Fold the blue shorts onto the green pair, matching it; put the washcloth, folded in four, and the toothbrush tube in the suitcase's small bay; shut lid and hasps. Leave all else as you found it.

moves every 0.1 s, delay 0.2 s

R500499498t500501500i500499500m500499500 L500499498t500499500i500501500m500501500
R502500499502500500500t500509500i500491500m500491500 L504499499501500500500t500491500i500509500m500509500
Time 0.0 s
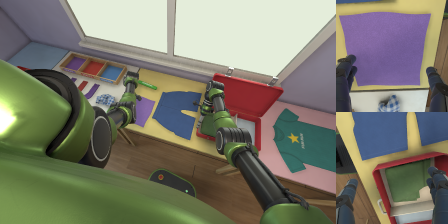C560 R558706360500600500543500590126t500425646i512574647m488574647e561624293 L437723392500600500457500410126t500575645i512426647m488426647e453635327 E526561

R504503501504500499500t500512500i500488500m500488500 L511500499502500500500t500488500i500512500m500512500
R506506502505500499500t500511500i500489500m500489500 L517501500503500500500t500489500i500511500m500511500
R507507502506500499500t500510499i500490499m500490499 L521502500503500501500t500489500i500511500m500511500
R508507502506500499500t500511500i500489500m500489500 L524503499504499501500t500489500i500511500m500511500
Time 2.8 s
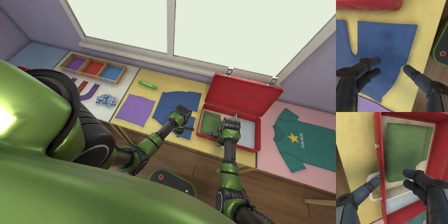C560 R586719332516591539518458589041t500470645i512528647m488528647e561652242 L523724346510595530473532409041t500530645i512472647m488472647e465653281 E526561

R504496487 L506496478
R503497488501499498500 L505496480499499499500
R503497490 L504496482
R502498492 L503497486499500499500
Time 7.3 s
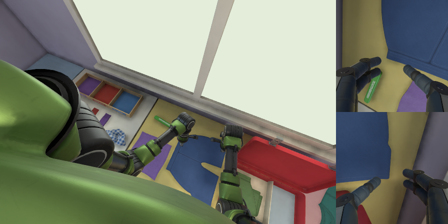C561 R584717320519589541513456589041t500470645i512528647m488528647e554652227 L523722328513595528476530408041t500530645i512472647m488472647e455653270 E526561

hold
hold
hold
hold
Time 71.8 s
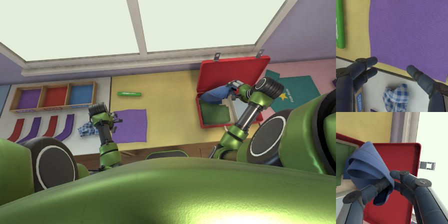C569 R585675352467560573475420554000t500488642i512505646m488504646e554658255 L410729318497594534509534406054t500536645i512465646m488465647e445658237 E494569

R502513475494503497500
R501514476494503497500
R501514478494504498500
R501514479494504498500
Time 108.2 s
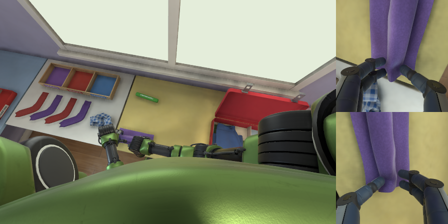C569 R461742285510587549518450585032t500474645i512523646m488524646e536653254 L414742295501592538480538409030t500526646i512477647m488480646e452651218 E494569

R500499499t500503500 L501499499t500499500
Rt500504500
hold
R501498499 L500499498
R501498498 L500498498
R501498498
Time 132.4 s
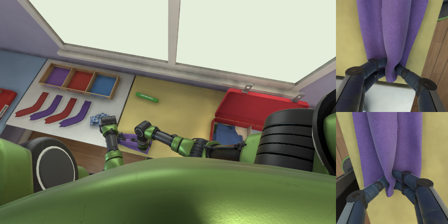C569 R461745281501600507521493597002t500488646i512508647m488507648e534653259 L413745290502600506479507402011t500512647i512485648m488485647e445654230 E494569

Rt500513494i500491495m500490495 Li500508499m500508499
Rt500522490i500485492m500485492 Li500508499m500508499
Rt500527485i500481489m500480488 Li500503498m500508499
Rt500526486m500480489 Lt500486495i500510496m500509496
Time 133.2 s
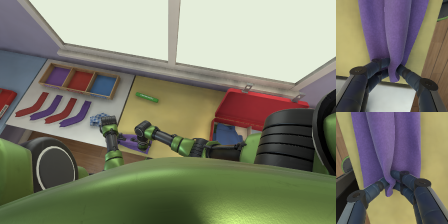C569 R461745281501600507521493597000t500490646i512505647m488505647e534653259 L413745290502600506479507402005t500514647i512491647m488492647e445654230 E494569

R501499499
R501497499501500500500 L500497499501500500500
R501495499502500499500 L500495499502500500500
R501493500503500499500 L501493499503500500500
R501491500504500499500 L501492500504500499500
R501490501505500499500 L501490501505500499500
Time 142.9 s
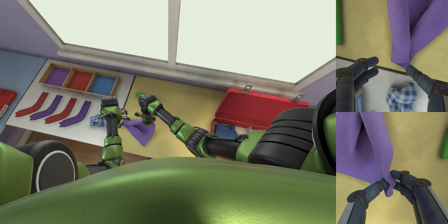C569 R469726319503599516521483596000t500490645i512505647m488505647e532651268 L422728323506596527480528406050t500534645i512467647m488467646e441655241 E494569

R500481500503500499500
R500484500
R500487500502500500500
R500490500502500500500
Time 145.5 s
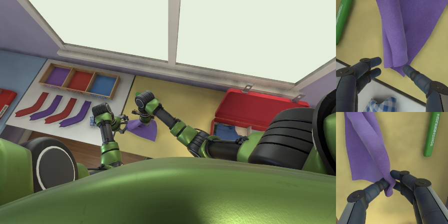C569 R468714319505597524520476595000t500490645i512505647m488505647e534652266 L426729314526592529503529404039t500529645i512472646m488472646e443654236 E494569

L493503493498505504500
L491505491497507506500
L489509489496509508500
L488512487495511509500
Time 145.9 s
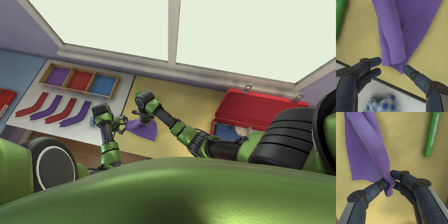C569 R468714319505597524520476595000t500490645i512505647m488505647e534652266 L425730313525593527499528404039t500529645i512472646m488472646e443654236 E494569

L488516486494512510500
L489518487494513511500
L492520488493512511500
L495520490492511511500
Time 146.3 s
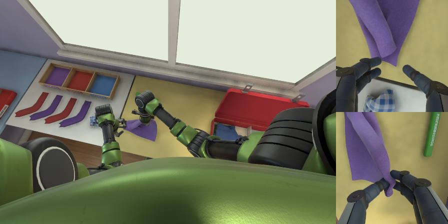C569 R468714319505597524520476595000t500490645i512505647m488505647e534652266 L420735308517597517483520404039t500529645i512472646m488472646e442654237 E494569

L498519492493508510500
L499518494494507509500
L500515496495505507500
L500511497496504505500
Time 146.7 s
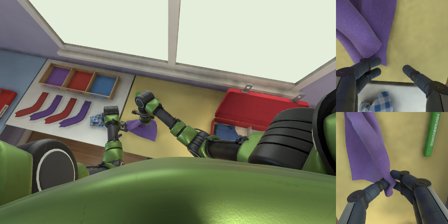C569 R468714319505597524520476595000t500490645i512505647m488505647e534652266 L418742305508599508469510405039t500529645i512472646m488472646e442655239 E494569

L500506498
hold
hold
hold
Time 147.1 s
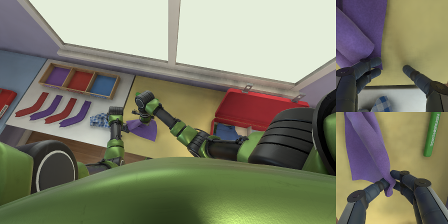C569 R468714319505597524520476595000t500490645i512505647m488505647e534652266 L417746303501600502464503407039t500529645i512472646m488472646e441654242 E494569

R502501502 L501500499
R503504505 L501501499
R504506509
R505508512
R506511515499500500500
R507513517
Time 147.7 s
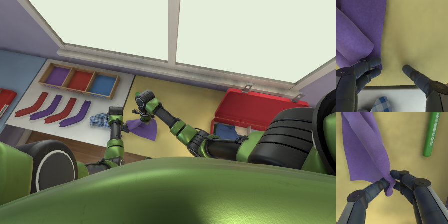C569 R469716321505597523520476595000t500490645i512505647m488505647e534651267 L417747303501600502464503407039t500529645i512472646m488472646e441655242 E494569

R508516519499500500500
R509519521498500501500 Lm500499500
R509523522498500501500 Li500500501
R509524523497500501500
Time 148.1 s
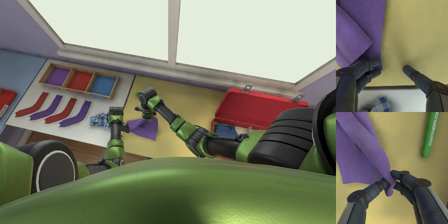C569 R471720327505597522520477595000t500490645i512505647m488505647e532650270 L417747303501600502464503407039t500529645i512472646m488472646e441655242 E494569

R509525521497500501500
R509525520496500501500 Li500499500
R509523517496500501500
R508521514496500501500
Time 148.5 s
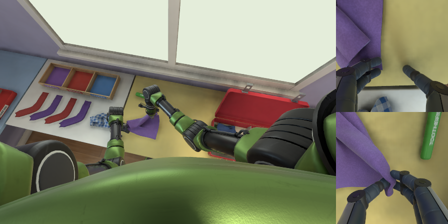C569 R474729335504598518520481596000t500490645i512505647m488505647e529648278 L417747303501600503464503407040t500529645i512472647m488472646e441655242 E494569

R506518510496500501500
R505515508497501501500 Lm500500501
R504512506498500501500
R504509505498500501500
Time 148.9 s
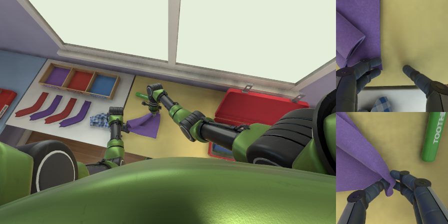C569 R477738340503599513521487597000t500490645i512505647m488504647e525643287 L417747303501600502464503407040t500529645i512472647m488472646e441654242 E494569

R503505502
hold
R501500499
hold
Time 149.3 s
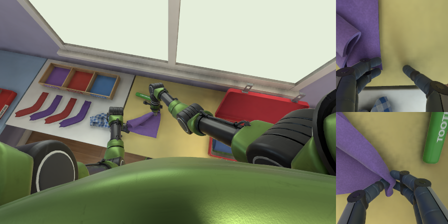C569 R478741343502599510521490597000t500490645i512504647m488504647e522639293 L417747303501600503464503407040t500529645i512472647m488472647e441654242 E494569

Lm500500499
Rt500524487i500482491m500481490
Rt500514492i500492495m500491494
Rt500496498i500510499m500509498
Rt500482500i500521500m500517499 Lm500499500
Rt500479501i500521500m500521500
Ri500518501m500519501
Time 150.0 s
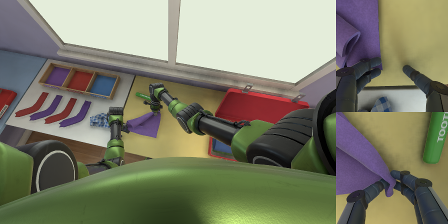C569 R478742343502599510521490597000t500490644i512507646m488507646e522639293 L417747303501600502464503407040t500529645i512472647m488472646e441654242 E494569

Rt500493500i500508500m500510500
Rt500499500m500504500 Lm500500501
hold
hold
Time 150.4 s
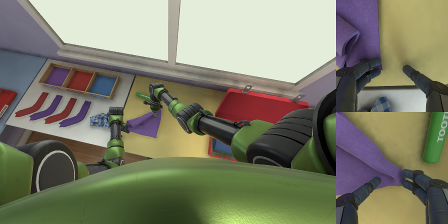C569 R478742343502599510521490597039t500471645i512527646m488526646e522639293 L417747303501600502464503407040t500529645i512472647m488472646e441654242 E494569

hold
R501498499 Li500499501
R501496499
R501493499
R500490499501500499500
R501488498
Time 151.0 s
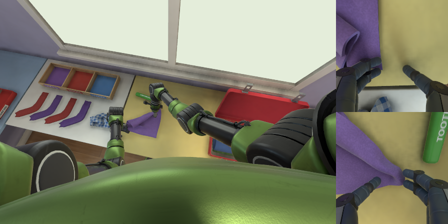C569 R478741343502599510521490597040t500471645i512528646m488528646e522639293 L417747303501600503464503407040t500529645i512472647m488472647e441654242 E494569

R501486497502500500500 Li500498500m500500499
R501485496502500500500
R501485495502500500500
R501486493502500499500
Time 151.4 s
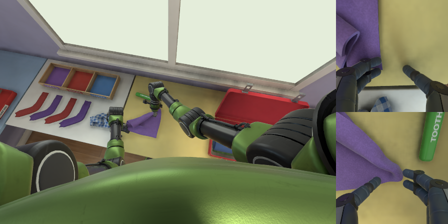C569 R478737342502599512521488597040t500471645i512528646m488528646e524642289 L417747303501600503464503407040t500529645i512472647m488472647e441654241 E494569

R500486489 Li500499500
R499487481501501500500
R498487474501501500500
R497490468501501500500
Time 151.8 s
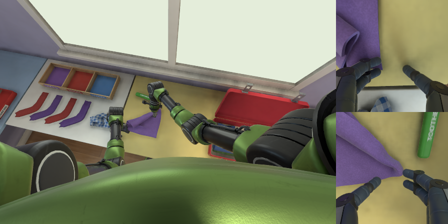C569 R478732340503599514521486597040t500471645i512528646m488528646e527645284 L417747303501600502464503407040t500529645i512472647m488472646e441654242 E494569

R496493464501501500500 Lm500500501
R495497463500501500500 L501499500
R495501463499501500500 L501497500500499500500
R495505463498501501500 L501495500
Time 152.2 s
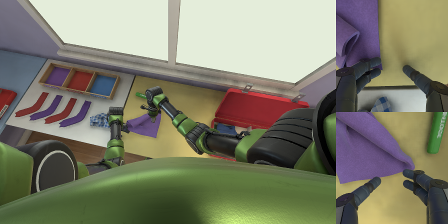C569 R476728328503599515522484596040t500471645i512528646m488528646e532649274 L417747303501600502464503407040t500529645i512472647m488472646e441655242 E494569

R495508463498501501500 L501494501501498500500
R495510464498501501500 L502495501501497500500i500501500
R495512465498501501500 L503495501501497500500i500501500
R495513469498500501500 L504497502501497500500
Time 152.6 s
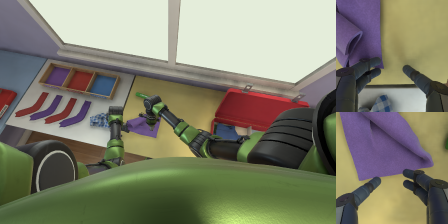C569 R474730315503599513524486596040t500471645i512528646m488528646e536652266 L417745304501600503465503406040t500529645i512471647m488472647e441655241 E494569

R495512473498500501500 L505498503501497500500
R496512477498500501500 L506499505501496500500
R497513481498501500500 L507499506501496500500
R497513485498500500500 L507499506501497500500
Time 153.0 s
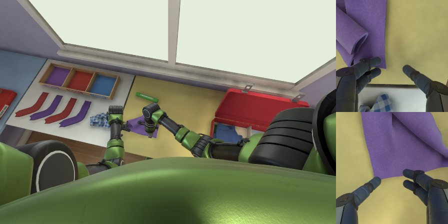C569 R472735305503599511524489596040t500471645i512528646m488528646e538653262 L419744305501600504469504405040t500529645i512472647m488472647e441655242 E494569

R497513487498500501500 L507499506501497499500
R498512489498500501500 L507499505501497499500
R499511491 L506499505
R499510493499500501500 L506500503501498500500
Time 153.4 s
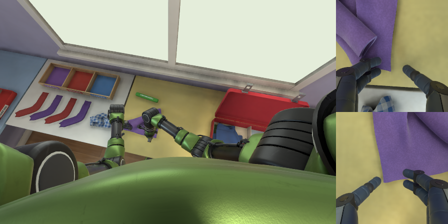C569 R471740299502600509524491597040t500471645i512528646m488528646e538653261 L421744307501600505473506404040t500529645i512472647m488472647e441654243 E494569

R499509494499500501500 L504500503
hold
L501499500
L501499499
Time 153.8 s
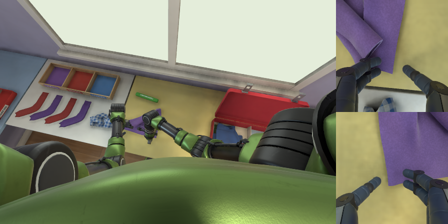C569 R470744297502600507525493597040t500471645i512528646m488528646e537653261 L423744309501600506476506403040t500529645i512472647m488472647e441654244 E494569

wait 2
R501501499 L501501500
R501503499 L501502500
R500506499 L501504501
R500507500 L501505501
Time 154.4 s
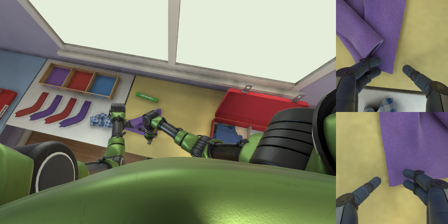C569 R470744297502600507525493597040t500471645i512528646m488528646e537653262 L423745309501600506476506403040t500529645i512472647m488472647e441654244 E494569

R500506500 L501505501
R501505500 L501504501
hold
L501501500
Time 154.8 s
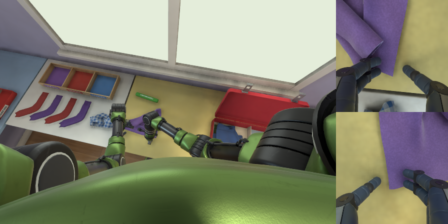C569 R470747297502600507525493597040t500471645i512528646m488528646e536653262 L423746310501600506476506403040t500529645i512472647m488472647e440654245 E494569

R501501499500500500500
hold
Lt500500501m500499500
Rt500504500i500496500m500497500 Lt500497501i500504500m500505500
R501501501m500496500 L501501500t500496501i500505500
R501501502t500504500i500496500 L501501502501500500500t500495500i500505500m500505500
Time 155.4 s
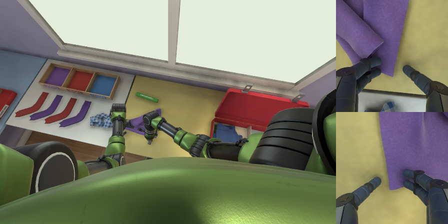C569 R470747297501600506525493597040t500471645i512528646m488528646e535652263 L423747310501600506476507403039t500529645i512472647m488473647e440654246 E494569

R501501503501500499500t500504500i500496500m500496500 L501501503t500494500i500505500m500505500
R502501503502500499500t500504500i500496500m500496500 L501501503502500499500t500494500i500505500m500505500
R502501503t500504500i500496500 L502501503502500499500t500494500i500505500m500505500
R502501503503500500500t500504500i500496500m500496500 L502501503503500499500t500494500i500505500m500505500
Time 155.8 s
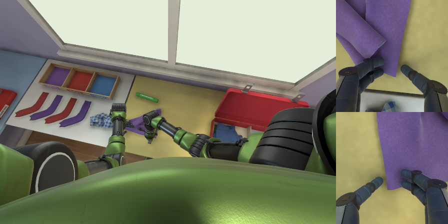C569 R470747298502600507525493597031t500475645i512524646m488524646e535652263 L423747311501600507476507403029t500524646i512478647m488478647e440654247 E494569

R502501503503500500500t500504501i500496501m500497501 L502502503503500499500t500494500i500505500m500505500
R502502503504500499500t500504501i500496501m500497501 L501502503503500499500t500495500i500505500m500505500
R502502503504500499500t500504500i500496500m500496500 L501502503504500499500t500495500i500505500m500505500
R502503504505500499500t500505500i500494500m500495500 L501502503505500499500t500495500i500505500m500505500
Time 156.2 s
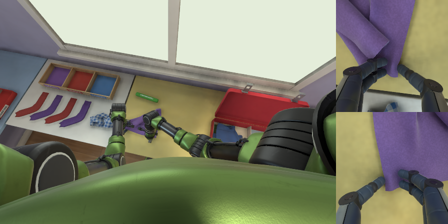C569 R471747299502600509525490596023t500479645i512519647m488519646e535652263 L424747312503600510476510404016t500518646i512484647m488484647e440654246 E494569

R502503504505500498500t500505500i500494500m500495500 L501502503505500499500t500495500i500505500m500505500
R502503504506500498500t500504500i500495500m500495500 L501502503506500499500t500495500i500505500m500505500
R502502503505500498500t500504501i500494500m500495500 L501502503t500496500i500505500m500505500
R502502503504500499500t500504501i500494500m500495500 L501501502503500499500t500496500i500505500m500505500
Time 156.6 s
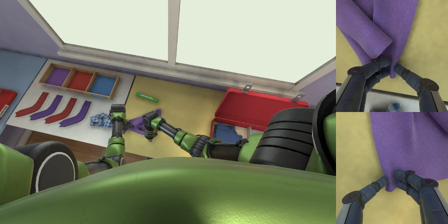C569 R471747301504599514524485596012t500485645i512513647m488514647e536653263 L424747314504599515476515404005t500512645i512490647m488490647e440654245 E494569

Rt500504501i500495500m500495500 L501501502t500495500i500506500m500506500
R502501501t500505500i500494499m500495500 L501501501t500499500i500507499m500506499
Rt500505500i500494499m500495500 L501501501501500500500i500508499m500507499
Rt500506500i500494500m500495500 L501502500t500492497i500507497m500507497
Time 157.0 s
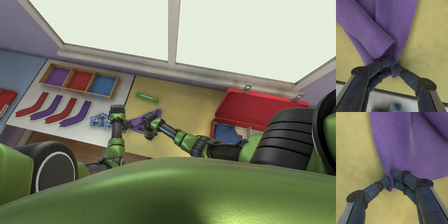C569 R476748307504598518524481595002t500489646i512508647m488509647e541654268 L428747320504598518476518405001t500510646i512492648m488493648e446655249 E494569

Rt500501499i500493499m500494499 Lt500483493i500512494m500512494
Rt500501499m500493499 Lt500475487i500518490m500518490
Rt500511495i500490495m500491496 Lt500474486i500520489m500520489
Rt500520491i500485492m500486493 Lm500519490
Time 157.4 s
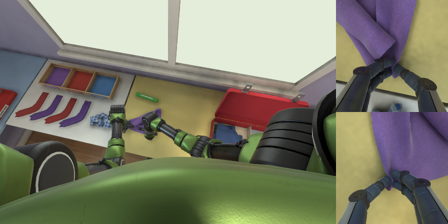C569 R471746302505598519524481595000t500490647i512506648m488507648e536653262 L424746314504598518476519405000t500511646i512494648m488495648e441655243 E494569

Rt500527485i500480488m500481489
Ri500480489
Rt500525486
hold
R501498500 L501498500
R502494501501499500500 L501494500501499500500
R502491503 L501490500
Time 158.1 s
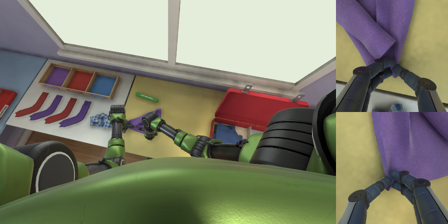C569 R471747302505598519524481595000t500491646i512504647m488505647e536653262 L424747314505598519476519405000t500510646i512495647m488495647e441654243 E494569

R502488503502499500500 L501487500502499499500
R501486504502499499500 L501484501502499499500
R501483504503499499500 L501482502503499499500
R501480506503499499500 L501480502503498500500
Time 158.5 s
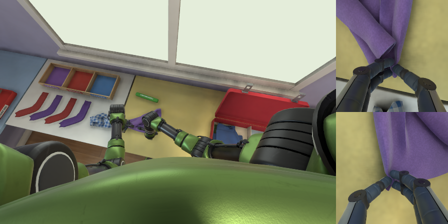C569 R472745302504598520523480595000t500491646i512504647m488505647e538653260 L424744314505598519477520405000t500509646i512495647m488495647e441655241 E494569

R502478505503499499500 L501478502504498500500
R502475505504499499500 L501474502504499499500
R502472504506499499500 L501471502506499498500
R502468504507499498500 L502468503507499498500
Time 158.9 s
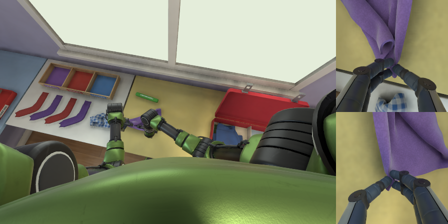C569 R472738304505597523522477595000t500491646i512504647m488505647e539653259 L424738315505597523478523405000t500509646i512495647m488495647e442655238 E494569

R502466504509499498500 L502466503509500498500
R501464503510500498500 L501464503509500498500
R501462503510500498500 L501462503510500498500
R501461502510500497500 L501462502510500498500
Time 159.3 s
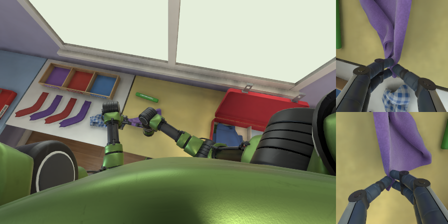C569 R472728306506595530520470593000t500492646i512504647m488505647e542654257 L425728317507595530480531407000t500509646i512495647m488495647e443654232 E494569

R501462501510500497500 L501462501510500498500
R500463499510500497500 L501463499510500498500
R500464498510500498500 L500464498510500498500
R500465496510500498500 L500466496510500498500
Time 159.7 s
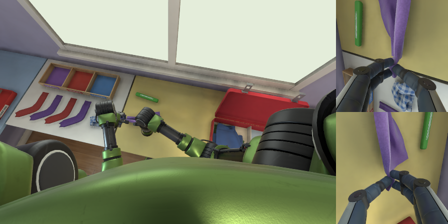C569 R473713308509590543519456588000t500492645i512504647m488505647e545654255 L425712318509590543481544412000t500509645i512495647m488495647e445654226 E494569

R500468496509501498500 L500468496509500498500
R500471495508501498500 L500471496508500498500
R500474496508500498500 L500474496507500499500
R500477496507500499500 L500478496507500499500
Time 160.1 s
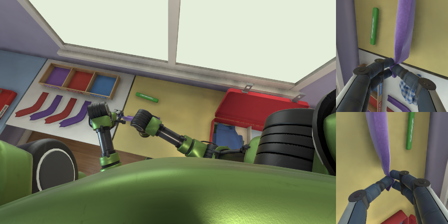C569 R472700307511584553518446582000t500492645i512504647m488505647e546654254 L425700318512584553482554418000t500509645i512495647m488495647e447652221 E494569

R500480496506500499500 L500480496506500499500
R500483496505500499500 L500483496505500499500
R500485496504500499500 L500485497504500499500
R500488497503500499500 L500488497504500499500
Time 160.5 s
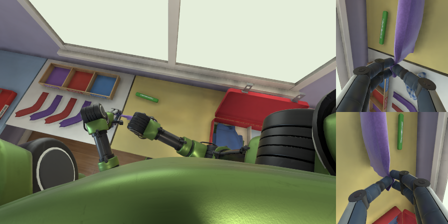C569 R472691306513579560517439577000t500492645i512504647m488505647e546654253 L425691317513579560483561423000t500509645i512495647m488495647e450651217 E494569

R500490497503500499500 L500490497
R500493498 L500493498502500500500
L501496499
hold
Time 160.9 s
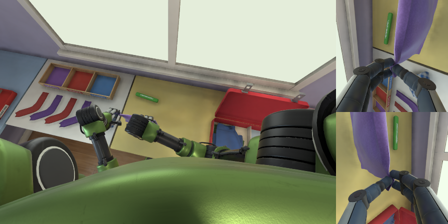C569 R472687306513576563516435574000t500492645i512504647m488505647e545654253 L424687316514576563484565426000t500508645i512495647m488495647e451651216 E494569

hold
hold
R501500499
hold
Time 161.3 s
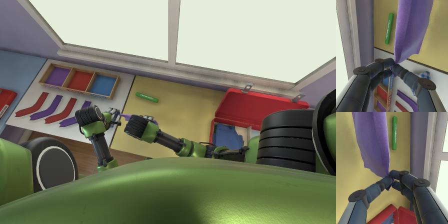C569 R472686306514575564516434574000t500492645i512504647m488505647e545654253 L425686316514576564484565426000t500508645i512495647m488495647e451651215 E494569

hold
hold
hold
hold
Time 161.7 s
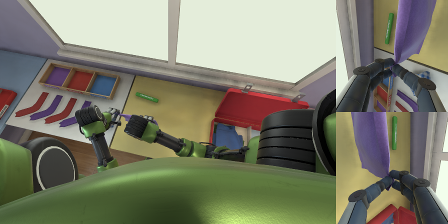C569 R472686305514575564516434574000t500492645i512504647m488505647e545654253 L425686316514576564484565426000t500508645i512495647m488495647e451651215 E494569

hold
hold
hold
hold
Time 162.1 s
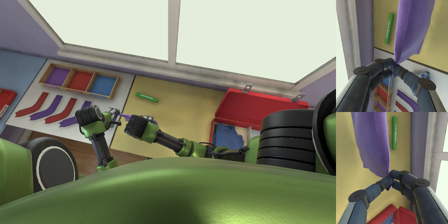C569 R472686305514575564516434574000t500492645i512504647m488505647e545654253 L425686316514576564484565426000t500508645i512495647m488495647e451651215 E494569

hold
hold
hold
hold
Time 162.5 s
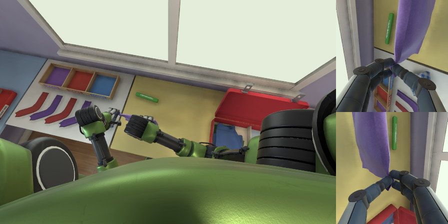C569 R472686305514575564516434574000t500492645i512504647m488505647e545654253 L425686316514576564484565426000t500508645i512495647m488495647e451651215 E494569

hold
hold
hold
hold
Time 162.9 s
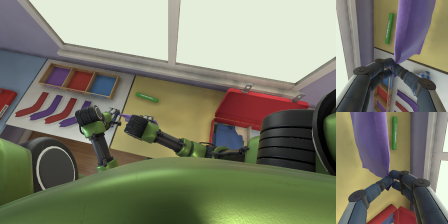C569 R472686305514575564516434574000t500492645i512504647m488505647e545654253 L425686316514576564484565426000t500508645i512495647m488495647e451651215 E494569

hold
hold
R501502499 L500502499
R501505500499500500500 L501505499499500500500
